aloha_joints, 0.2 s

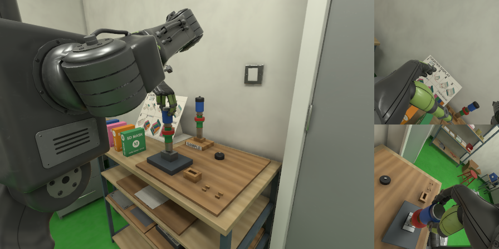R joints 113 3 -118 74 -62 110 -4, 463 -78 1052, 1 -1 -100, -43 -90 0, 37, tips 15 20 124, 24 72 126, 6 72 125, -10 42 57, -22 41 52. L joints 10 47 34 135 69 -71 86, 429 299 1219, 53 -81 -25, -84 -54 -3, 96, tips 15 12 123, 21 -106 124, 4 -106 125, -13 -107 122, -28 -104 102. Torso joints 445. Base. Camera -175 -440 1213, 88 38 -29, 39 -92 -1
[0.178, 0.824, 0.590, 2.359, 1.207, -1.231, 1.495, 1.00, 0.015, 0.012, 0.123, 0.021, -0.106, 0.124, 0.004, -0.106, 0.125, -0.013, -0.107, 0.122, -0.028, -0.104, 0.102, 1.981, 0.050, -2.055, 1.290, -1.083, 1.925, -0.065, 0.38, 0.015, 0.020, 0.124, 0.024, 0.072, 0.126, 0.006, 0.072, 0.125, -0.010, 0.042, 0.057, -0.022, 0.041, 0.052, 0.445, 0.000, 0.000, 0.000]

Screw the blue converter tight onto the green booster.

[0.177, 0.823, 0.591, 2.359, 1.208, -1.231, 1.494, 1.00, 0.015, 0.012, 0.123, 0.021, -0.106, 0.124, 0.004, -0.106, 0.125, -0.013, -0.107, 0.122, -0.028, -0.104, 0.102, 1.931, 0.052, -2.059, 1.133, -0.916, 1.964, 0.206, 0.23, 0.015, 0.026, 0.123, 0.024, 0.069, 0.125, 0.006, 0.069, 0.125, -0.009, 0.042, 0.056, -0.021, 0.041, 0.051, 0.445, 0.000, 0.000, 0.000]
